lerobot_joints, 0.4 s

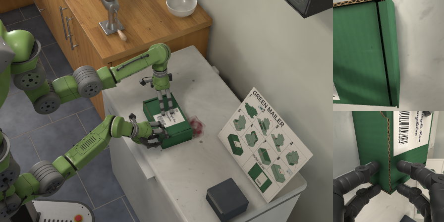R joints -47 -11 69 42 -2 -65 43, 552 203 67, 68 33 -66, 59 29 75, 22, tips 19 -19 146, 18 19 146, -18 20 147, -18 -19 147. L joints 28 11 69 22 55 -129 -52, 545 406 53, 6 -14 -99, -31 94 -15, 126, tips 18 94 133, 18 -94 133, -18 -96 133, -18 94 134. Torso joints 699. Base. Camera 595 -882 1623, -1 62 -79, 100 5 2
{"right_j1.pos": -46.6, "right_j2.pos": -10.8, "right_j3.pos": 69.2, "right_j4.pos": 42.2, "right_j5.pos": -1.7, "right_j6.pos": -64.5, "right_j7.pos": 42.6, "right_grip.pos": 17, "right_thumb_x.pos": 18.6, "right_thumb_y.pos": -18.9, "right_thumb_z.pos": 146.2, "right_index_x.pos": 18.4, "right_index_y.pos": 18.8, "right_index_z.pos": 146.5, "right_middle_x.pos": -18.4, "right_middle_y.pos": 19.7, "right_middle_z.pos": 146.8, "right_ring_x.pos": -18.4, "right_ring_y.pos": -19.5, "right_ring_z.pos": 146.8, "left_j1.pos": 28.4, "left_j2.pos": 11.1, "left_j3.pos": 68.5, "left_j4.pos": 22.2, "left_j5.pos": 55.0, "left_j6.pos": -128.5, "left_j7.pos": -52.2, "left_grip.pos": 100, "left_thumb_x.pos": 18.5, "left_thumb_y.pos": 94.3, "left_thumb_z.pos": 133.0, "left_index_x.pos": 18.4, "left_index_y.pos": -94.5, "left_index_z.pos": 133.3, "left_middle_x.pos": -18.4, "left_middle_y.pos": -95.6, "left_middle_z.pos": 132.7, "left_ring_x.pos": -18.4, "left_ring_y.pos": 94.0, "left_ring_z.pos": 133.8, "t1.pos": 698.8, "forward.pos": 0.0, "left.pos": 0.0, "turn_left.pos": 0.0}

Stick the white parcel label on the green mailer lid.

{"right_j1.pos": -46.5, "right_j2.pos": -10.6, "right_j3.pos": 68.9, "right_j4.pos": 41.8, "right_j5.pos": -1.3, "right_j6.pos": -64.6, "right_j7.pos": 42.6, "right_grip.pos": 17, "right_thumb_x.pos": 18.9, "right_thumb_y.pos": -18.1, "right_thumb_z.pos": 146.8, "right_index_x.pos": 18.4, "right_index_y.pos": 18.9, "right_index_z.pos": 146.4, "right_middle_x.pos": -18.4, "right_middle_y.pos": 7.2, "right_middle_z.pos": 142.8, "right_ring_x.pos": -18.4, "right_ring_y.pos": -18.5, "right_ring_z.pos": 145.8, "left_j1.pos": 28.5, "left_j2.pos": 3.1, "left_j3.pos": 78.3, "left_j4.pos": 23.1, "left_j5.pos": 57.6, "left_j6.pos": -133.8, "left_j7.pos": -49.0, "left_grip.pos": 100, "left_thumb_x.pos": 18.5, "left_thumb_y.pos": 93.7, "left_thumb_z.pos": 132.5, "left_index_x.pos": 18.4, "left_index_y.pos": -93.5, "left_index_z.pos": 133.6, "left_middle_x.pos": -18.4, "left_middle_y.pos": -93.3, "left_middle_z.pos": 134.1, "left_ring_x.pos": -18.4, "left_ring_y.pos": 94.3, "left_ring_z.pos": 133.7, "t1.pos": 698.4, "forward.pos": -0.1, "left.pos": 0.0, "turn_left.pos": 0.0}
